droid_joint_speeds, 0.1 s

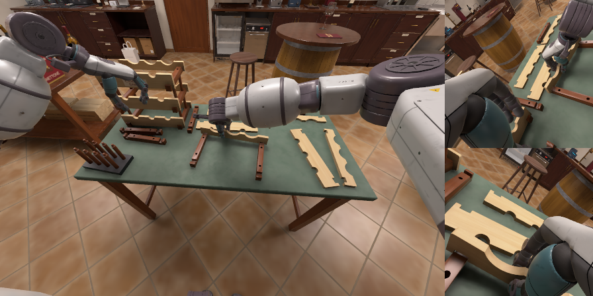R joints 116 20 -112 97 47 -74 101, 772 47 44, 1 -3 -100, 98 -18 1, 8, tips 23 42 152, 31 70 154, 6 72 154. L joints 64 60 -14 111 81 -85 -9, 670 375 274, 1 0 -100, -76 65 0, 49, tips 22 -23 153, 30 -92 155, 6 -93 154. Torso joints 443. Base. Head 5 50. Camera 211 6 593, 64 5 -77, 8 -100 0

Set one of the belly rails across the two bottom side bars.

[-0.06, -0.01, -0.01, -0.03, -0.05, 0.02, 0.01, 1.00, 0.000, 0.000, 0.000, 0.000, 0.000, 0.000, 0.000, 0.000, 0.000, 0.00, 0.00, 0.00, 0.00, 0.00, 0.00, 0.00, 0.59, 0.000, 0.000, 0.000, 0.000, 0.000, 0.000, 0.000, 0.000, 0.000, 0.000, 0.000, 0.000, 0.00, 0.00, 0.00]
